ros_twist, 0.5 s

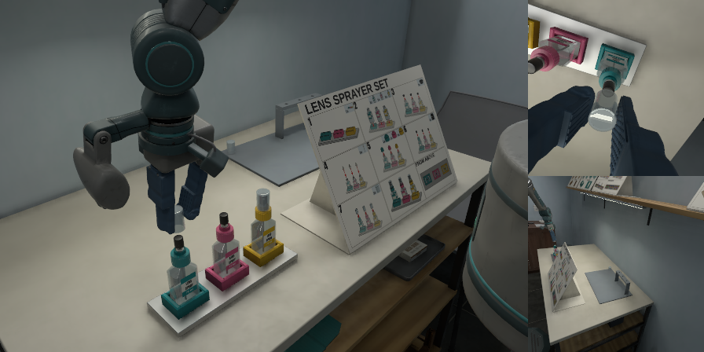R 461 439 179, 17 -1 -98, 0 100 -1, 22. Base. Camera 2 714 532, 61 -63 -48, -72 -70 -1

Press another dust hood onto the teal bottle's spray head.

twist: {linear: {x: -0.001, y: -0.001, z: 0.000}, angular: {x: 0.00, y: 0.00, z: 0.00}}
gripper: {position: 0.013}
cmd_vel: {linear: {x: 0.000, y: 0.000}, angular: {z: 0.000}}
